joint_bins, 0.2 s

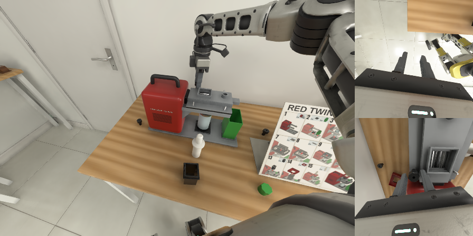R joints 113 29 -125 61 -60 81 129, 571 -251 242, 0 1 -100, -96 27 0, 35. L joints 132 63 -108 107 -66 104 4, 380 300 357, 0 0 -100, -64 -76 0, 34. Torso joints 437. Base. Head -16 45. Camera 118 -22 513, 68 -20 -71, -28 -96 0

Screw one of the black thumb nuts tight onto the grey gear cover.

123 130 139 127 120 132 49 82 128 128 128 128 128 128 128 79 128 128 128 128 128 128
